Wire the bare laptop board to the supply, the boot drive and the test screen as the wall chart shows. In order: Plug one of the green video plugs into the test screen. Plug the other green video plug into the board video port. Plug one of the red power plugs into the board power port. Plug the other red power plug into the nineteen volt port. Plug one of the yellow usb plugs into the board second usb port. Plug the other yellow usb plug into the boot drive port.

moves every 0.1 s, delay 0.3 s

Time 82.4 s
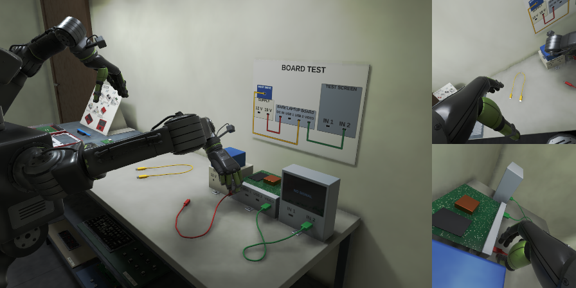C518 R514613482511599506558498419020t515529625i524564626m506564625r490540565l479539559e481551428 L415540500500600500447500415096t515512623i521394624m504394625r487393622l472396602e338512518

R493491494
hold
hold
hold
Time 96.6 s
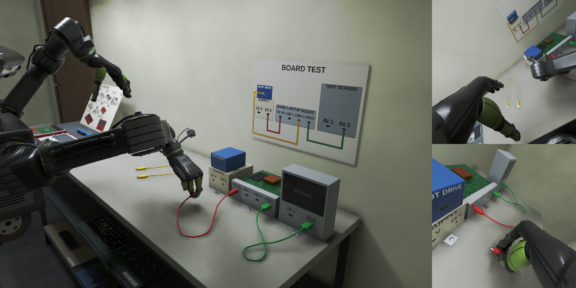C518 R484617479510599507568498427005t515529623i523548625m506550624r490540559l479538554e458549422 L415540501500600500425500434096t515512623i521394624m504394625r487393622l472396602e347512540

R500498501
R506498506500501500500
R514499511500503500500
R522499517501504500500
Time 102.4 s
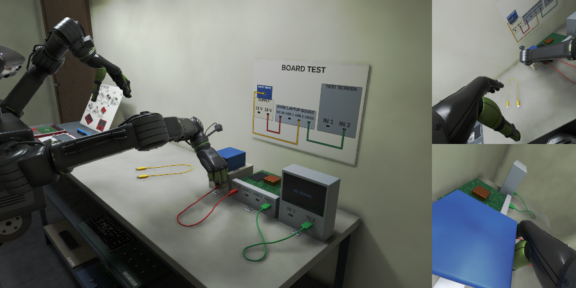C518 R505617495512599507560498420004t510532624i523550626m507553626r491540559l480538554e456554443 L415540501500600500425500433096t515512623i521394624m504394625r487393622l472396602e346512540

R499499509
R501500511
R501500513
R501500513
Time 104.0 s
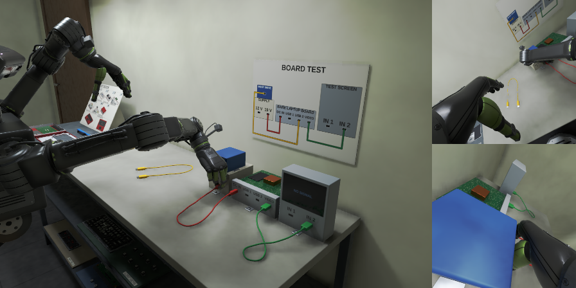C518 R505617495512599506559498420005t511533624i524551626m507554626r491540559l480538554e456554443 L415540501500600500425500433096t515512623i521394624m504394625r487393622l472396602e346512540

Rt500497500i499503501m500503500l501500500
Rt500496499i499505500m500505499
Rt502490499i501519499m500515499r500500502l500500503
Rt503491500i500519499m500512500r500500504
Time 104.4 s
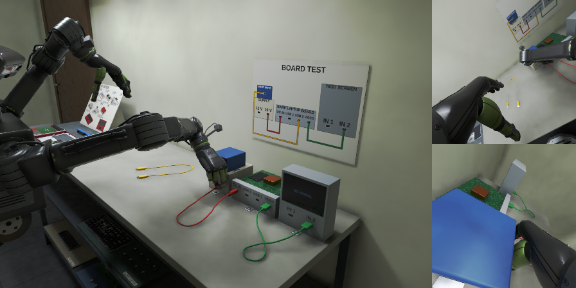C518 R504617495512599507559498420007t511531624i524552626m506554626r491541559l479538554e456554443 L415540501500600500425500434096t515512623i521394624m504394625r487393622l472396602e346512540

Rt503497501i500512498m500508500
Rt502503501i500503499r499501503
Rr499500502l500500501
Rt501503500r500500502l500500501
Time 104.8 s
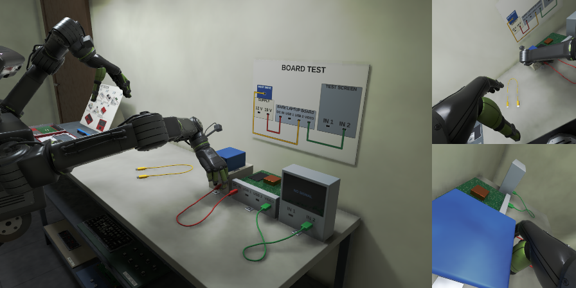C518 R504617494512599507559498420029t513522624i524565626m506567626r491540561l479538556e456554443 L415540500500600500425500434096t515512623i521394624m504394625r487393622l472396602e346512540

R498499502r500500502
R497497503r500500502l500501501
R494490500500499500500
R491481495500498500500l500501501
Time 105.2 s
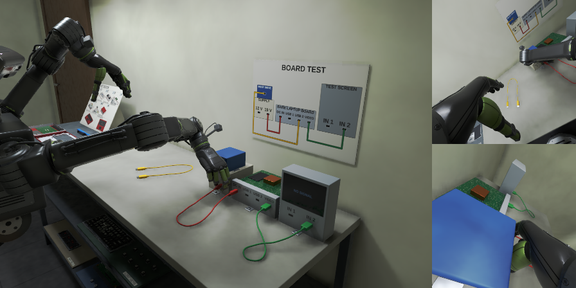C518 R504617494512599507559498420028t515525625i524568625m506568626r490541564l479538558e456554443 L415540500500600500425500434096t515512623i521394624m504394625r487393622l472396602e347512540

R486476489499497500500
R482476486499496501500
R483480487
R486487490500498500500
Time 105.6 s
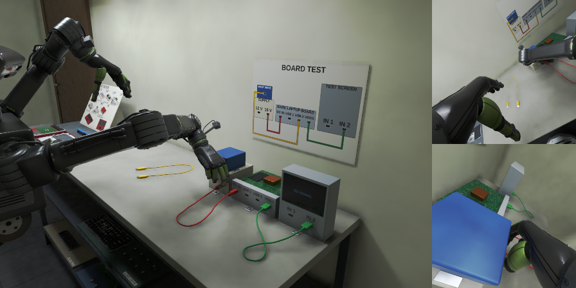C518 R503613494511599507561498420028t515525624i524568625m506568626r490541566l479539559e456551441 L415540501500600500425500434096t515512623i521394624m504394625r487393622l472396602e347512540

R491493495
hold
hold
hold
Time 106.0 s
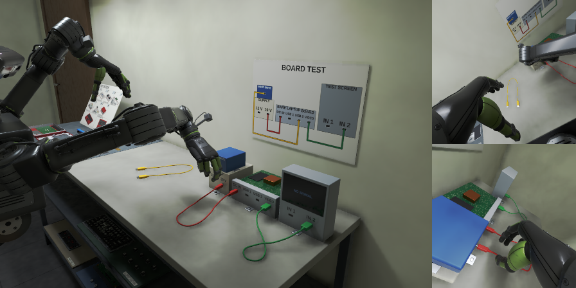C518 R496605489511599507564498423028t515525624i524568625m506568626r490541566l479539559e456546433 L415540500500600500425500434096t515512623i521394624m504394625r487393622l472396602e347512540

R504503504
R509508508499501500500
R512513512
R512515513
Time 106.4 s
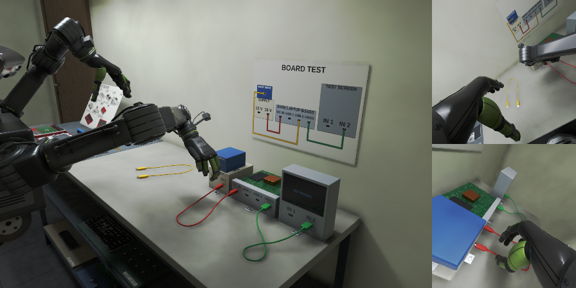C518 R495605489511599507564498424028t515525624i524568625m506568626r490541566l479539559e456546432 L415540501500600500425500434096t515512623i521394624m504394625r487393622l472396602e347512540

R509517510500501500500
R506517506
R503513503
R500508502
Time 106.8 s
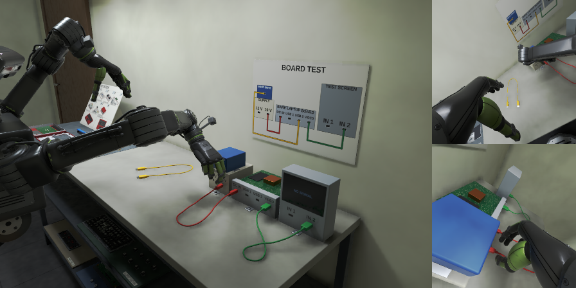C518 R501611493510599506564498423028t515525624i524568625m506568626r490541566l479539559e456550439 L415540501500600500425500434096t515512623i521394624m504394625r487393622l472396602e347512540

R499504501
hold
hold
hold
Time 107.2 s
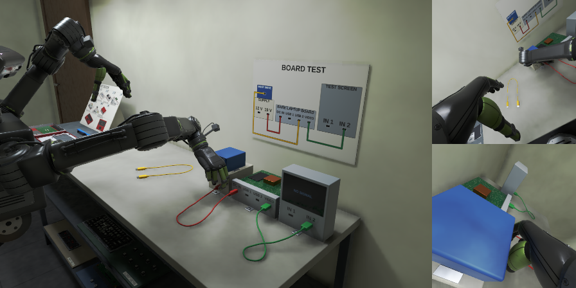C518 R503617495510599505563498422028t515525624i524568625m506568626r490541566l479539559e456554442 L415540500500600500425500434096t515512623i521394624m504394625r487393622l472396602e347512540

hold
hold
R499497500
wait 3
Rt500505500i500495500m500494500
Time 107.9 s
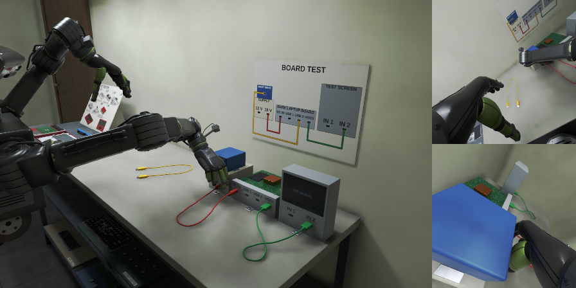C518 R503617495510599505563498422028t515525624i524568625m506568626r490541566l479539559e456554442 L415540501500600500425500434096t515512623i521394624m504394625r487393622l472396602e347512540

R498500501501500499500
Rt500505500i500495500m500494500
Rt500504500i500495500m500494500
R499498500t500504500i500495500m500494500
Rt500504500i500495500m500494500
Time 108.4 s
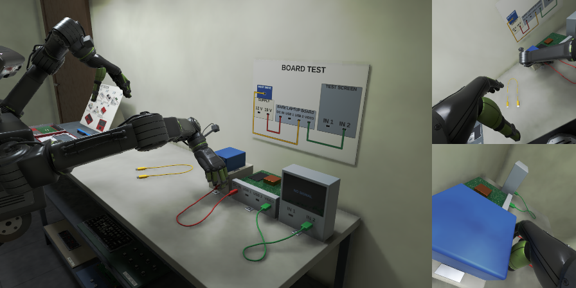C518 R503618495511599506563498422019t515529624i524564625m506563626r490541566l479539559e456554442 L415540501500600500425500434096t515512623i521394624m504394625r487393622l472396602e347512540

Rt500505500i500494500m500494499
Rt500500499i500494500m500499499
Rt500502500i500497500m500498499
Rt502519493i498492496m499490495r500500498l500500499
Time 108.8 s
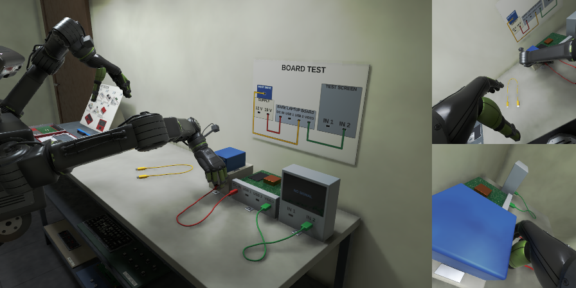C518 R503618495511599506563498422010t515533625i524558626m507558626r490541566l479539559e456554442 L415540500500600500425500434096t515512623i521394624m504394625r487393622l472396602e347512540

Rt504536483i496485492m498483491r500500497l501500498
Rt507546473i495478488m498478487l501500497
Rt507544474r500500497
Rr500500497l501501497
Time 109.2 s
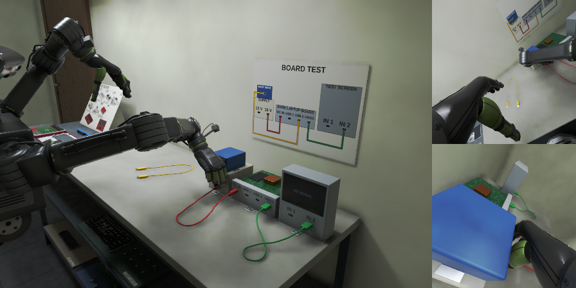C518 R503617495511599506563498422007t515534625i524556626m506556625r490541565l478539559e456554442 L415540500500600500425500434096t515512623i521394624m504394625r487393622l472396602e347512540

hold
Rr500500497l500500498
Rl500500498
Rr500501497l501498500
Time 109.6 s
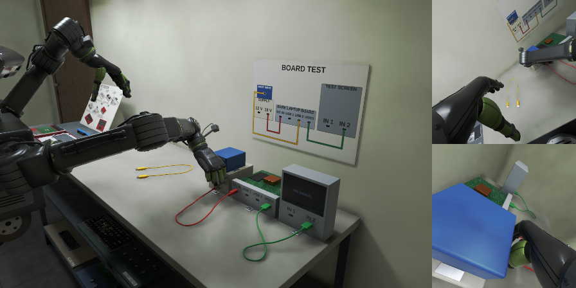C518 R503618495511599506563498422005t514536624i523556625m506556625r490541562l479540555e456554442 L415540500500600500425500434096t515512623i521394624m504394625r487393622l472396602e347512540

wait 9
R501499503500499500500
R501499506
R501499507
R502500507500500500500
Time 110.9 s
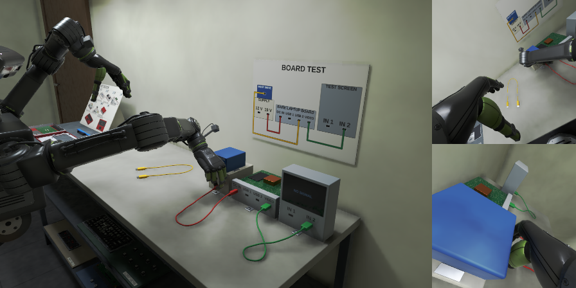C518 R503618495511599506563498422005t514536624i523556625m506556625r490541558l480538554e456554442 L415540500500600500425500434096t515512623i521394624m504394625r487393622l472396602e347512540

R503500508
R503500510
R504500511
R505500512
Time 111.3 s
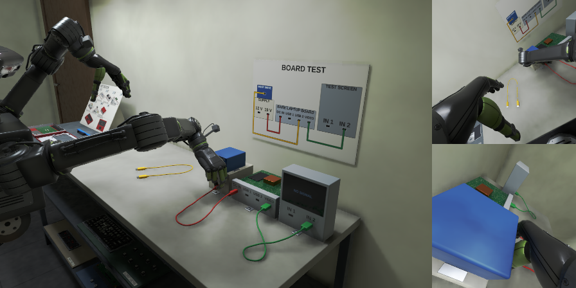C518 R503618496510599505563498422005t514536624i523556625m506556625r490541558l480538554e456555444 L414540500500600500425500434096t515512623i521394624m504394625r487393622l472396602e347512540

hold
R503501510
R500501505
R498500501
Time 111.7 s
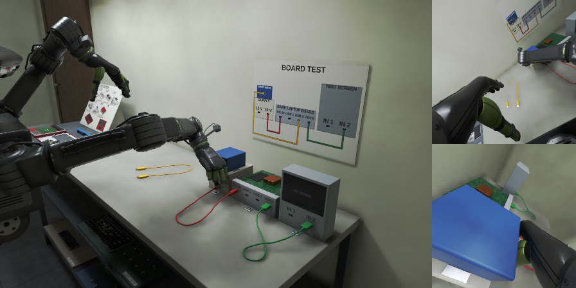C518 R504617496510599504563497422005t512536623i522556625m506557626r490541558l480538554e455555446 L414540500500600500425500434096t515512623i521394624m504394625r487393622l472396602e347512540

R497500497
R496500494
R496499495
R497499496
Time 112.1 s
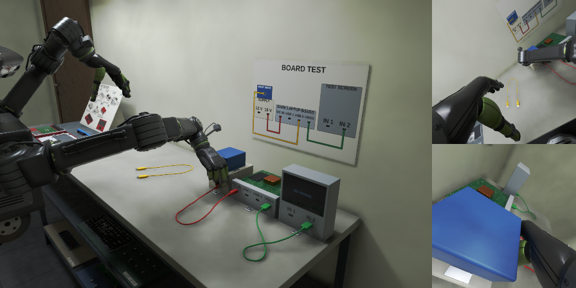C518 R504617497510599505563498422005t513537623i522557625m506557626r490541558l480538554e455555446 L414540500500600500425500434096t515512623i521394624m504394625r487393622l472396602e346512540

hold
hold
R498499498t505534483i497483492m499483491l499500500
R498499500t501512496i499494498m499494497l500500501
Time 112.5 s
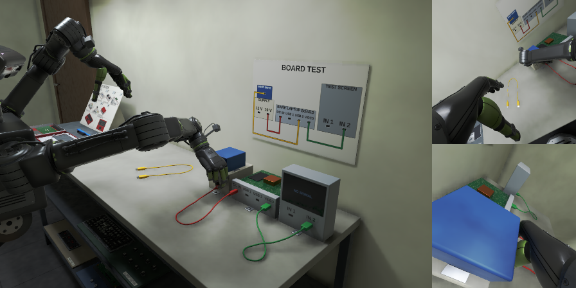C518 R504618496510599506564498423005t515536624i523556625m506556626r490541558l480538554e456554443 L415540501500600500425500433096t515512623i521394624m504394625r487393622l472396602e346512540

Rt500499500i500501500m501501500l501500500
R497497498t501497500i501503500m504503500l501500500 L498499500
R496490496t500496500i500505500m501505500 L497499502
R493481494t500489500i500513500m501513500r500499503l500500503 L495499504e493496502
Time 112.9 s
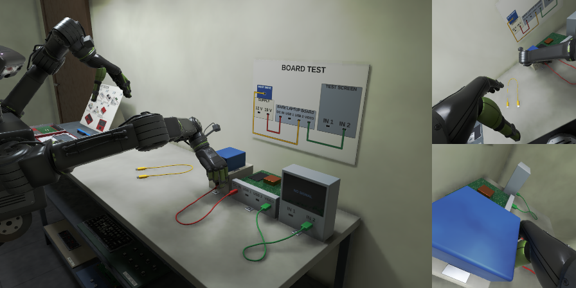C518 R504617497510599506564498423006t514536624i522557625m502556625r490541558l479538554e456554443 L415540501500600500425500434096t515512623i521394624m504394625r487393622l472396602e346512540

R485473489i500510500m501511500r500498503 L493499505e489494502
R476472485500501500500t500494500i501506500r500499506 L492499505e489495502
R470480489500510500500m500501499e497485494 L492499506e490496503
R468490496499520500500l500500501e494491511 L492499507e489496504
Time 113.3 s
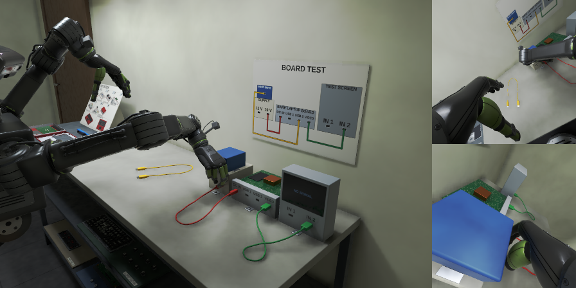C518 R503614495510599506564498423018t515530624i523563625m506563626r490541559l479538555e456552441 L414540501500600500425500434096t515512623i521394624m504394625r487393622l472396602e345512540

R470497501499527500500r500500502e492493523 L491499509e488497504
R472500504500530500500l500501501e489492527 L490499509e488497505
R473500505500531500500e489495527 L488499509e488499507
R474501505500531500500l500501501e492502524 L487499508
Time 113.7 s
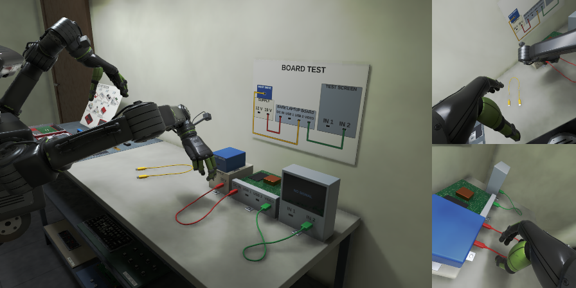C518 R491605490511599505552498414030t515524624i524569625m506569625r490540564l479538557e455546438 L411540503500600500425500434096t515512623i521394624m504394625r487393622l472396602e340509541

R474502506500531500500e494507521 L487499510
R475502507500531500500l500500501e493505520 L487499510
R475502509500531500500e491502520 L487499511
R476502510500531500500e491502518 L486498512
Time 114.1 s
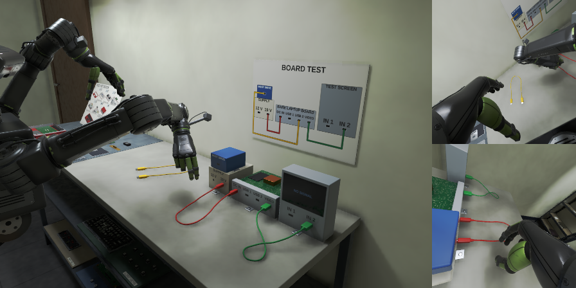C518 R480606492513599499508498400030t515524624i524569625m506569625r490540566l479539558e451544449 L407540508500600500425500434096t515512623i521394624m504394625r487393622l472396602e335509544

R477502511500530500500e492503514 L485499511
R477502512501530500500 L486499511
R478502513501531500500 L486499511
R479502514501531500500 L486499511
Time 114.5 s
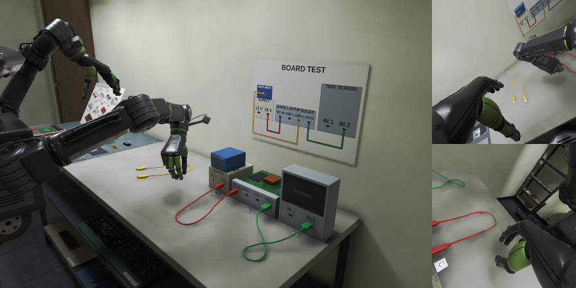C518 R469607496511599493462498407030t515524624i524569625m506569625r490540566l479539559e447545457 L402540513500600500425500434096t515512623i521394624m504394625r487393622l472396602e329510549

R479503515500530500500 L487499510
R480503515500530499500 L487499510
R480502515501531499500 L486499511
R480502515501531500500 L486499511
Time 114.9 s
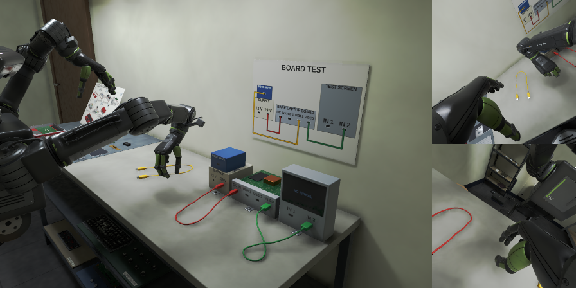C518 R460608502507599489425498434030t515524624i524569625m506569625r490540566l479539559e446548460 L396540518500600500425500434096t515512623i521394624m504394625r487393622l472396602e324512553

R481502515501531500500 L486499511
R481502515501531499500 L487499511
R482502516501530499500 L487500510
R482502516501530499500 L488499509
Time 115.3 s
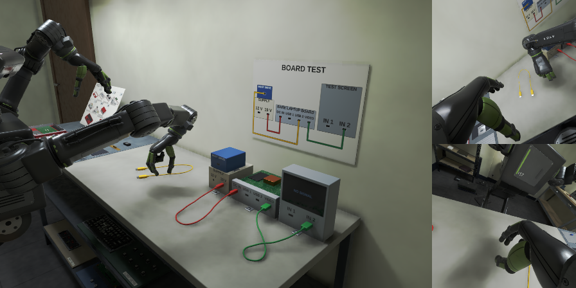C518 R451610509502599487403499475030t515524624i524569625m506569625r490540566l479539559e448549459 L390540523500600500425500434096t515512623i521394624m504394625r487393622l472396602e318514557

R483503516501531499500 L489499509e487504505
R483502517501531500500 L489499508
R483502517501531500500 L490499507
R483503516501531499500e503493486 L491499507
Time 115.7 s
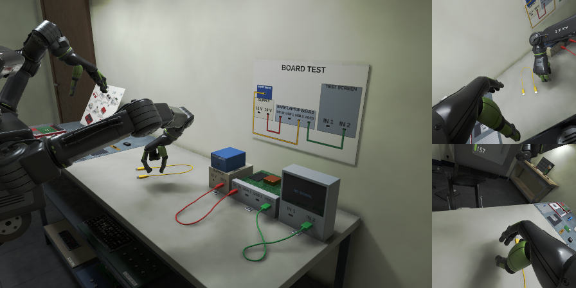C518 R443611517497599487402500520030t515524624i524569625m506569625r490540566l479539559e450547453 L385540528500600500425500434096t515512623i521394624m504394625r487393622l472396602e313517560

R483502516501530499500 L492499506
R483502516501529499500 L493499505
R485502514501527499500 L493499504
R487501512501523499500 L494499504
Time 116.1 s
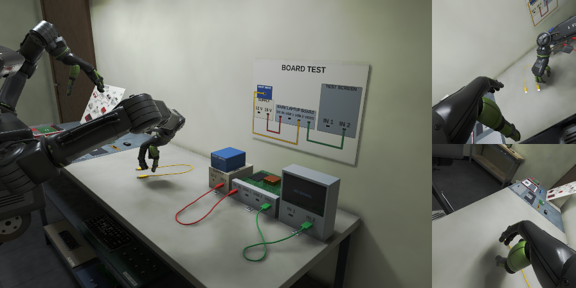C518 R436612525491599489422500563030t515524624i524569625m506569625r490540566l479539559e451543448 L381540532500600500425500434096t515512623i521394624m504394625r487393622l472396602e308519562

R490500509500517499500 L495499503
R493500506500512499500 L496499502
R496500502501506500500
R498500500501502500500
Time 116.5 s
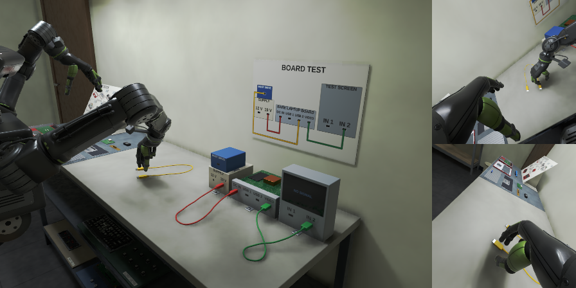C518 R429613532488599493453500588030t515524624i524569625m506569625r490540566l479539559e448535447 L378540534500600500425500434096t515512623i521394624m504394625r487393622l472396602e305521563

hold
L500499499
hold
L499499499
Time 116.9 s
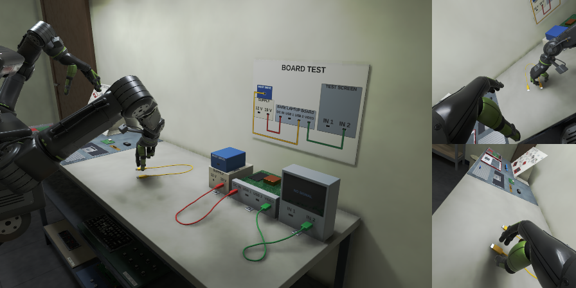C518 R427614534488599495463500593030t515524624i524569625m506569625r490540566l479539559e445532448 L377540535500600500425500434096t515512623i521394624m504394625r487393622l472396602e304521564

R500499498 L499498498
L499498497
hold
hold
R500499499 L499499499
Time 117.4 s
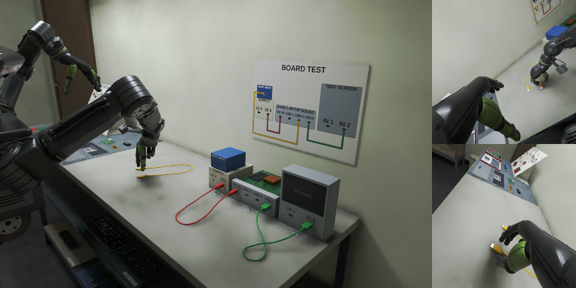C518 R427614534488599495463500593030t515524624i524569625m506569625r490540566l479539559e445532448 L377540535500600500425500434096t515512623i521394624m504394625r487393622l472396602e304521564

hold
R500501501500501499500
R500506503
R499511506501502497500
R499516509502503496500
R499518508502503496500
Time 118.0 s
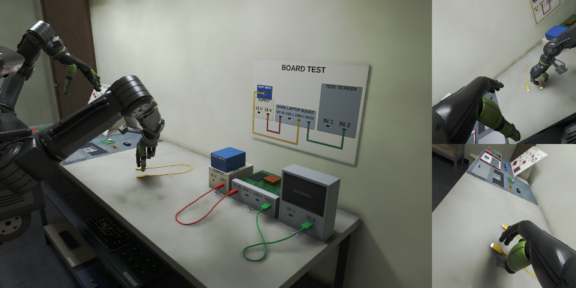C518 R427615534489599495464501593030t515524624i524569625m506569625r490540566l479539559e445532448 L377540534500600500425500434096t515512623i521394624m504394625r487393622l472396602e304521564

R499518504501502497500
R499514501501501498500
R500510500501501499500
R500506499
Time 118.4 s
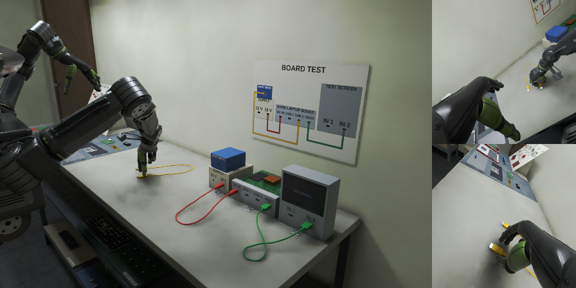C518 R427622538494600497467501594030t515524624i524569625m506569625r490540566l479539559e443533454 L377540535500600500425500434096t515512623i521394624m504394625r487393622l472396602e304521564

Rm500501501
hold
Ri500501500
hold
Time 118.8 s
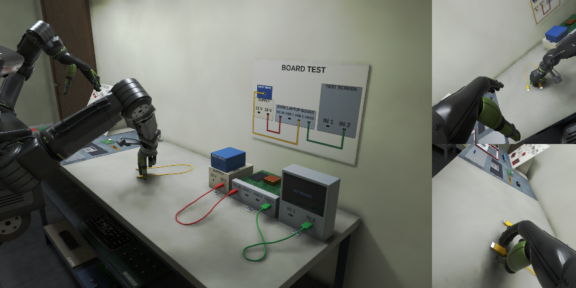C518 R427625538495600499468500595029t515524624i524568625m506568624r490540566l479539559e443535456 L377540534500600500425500434096t515512623i521394624m504394625r487393622l472396602e304521564

Rt500504500i500496500m500497501
R500502497500500500500
R500502496501500501500t500504500m500496501
R500501495t500504500i500495500m500496500
R499501495m500496500
R499501496500500500500t500503500i500495500m500496500
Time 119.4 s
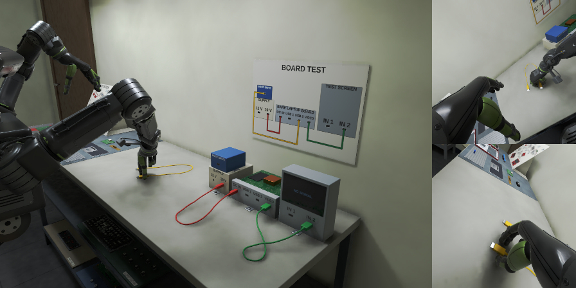C518 R427625538495600499468499595025t515526624i524566625m506567625r490540566l479539559e443535456 L377540535500600500425500434096t515512623i521394624m504394625r487393622l472396602e304521564

R499501498t500503500i500495500m500496500
Rt501503500i500495500m500496500
Rt500499500i499500500m500496500
Rt502516495i498492497m500494497r500500499l500501499
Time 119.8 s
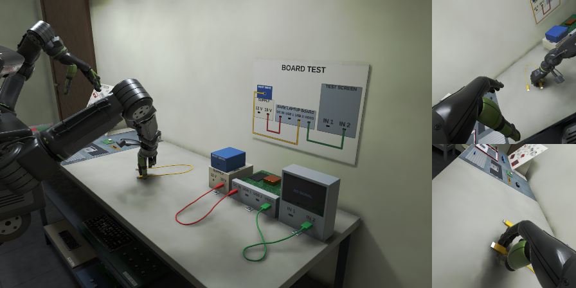C518 R428625537495600500469498595016t514530624i524561625m506562625r490540566l479539559e444535454 L377540534500600500425500434096t515512623i521394624m504394625r487393622l472396602e304521564

Rt504532486i497484493m499487493r500500497l501501498
Rt507544476i496478489m499481489l501501497
Rt506542477r500500497
Rl501498497
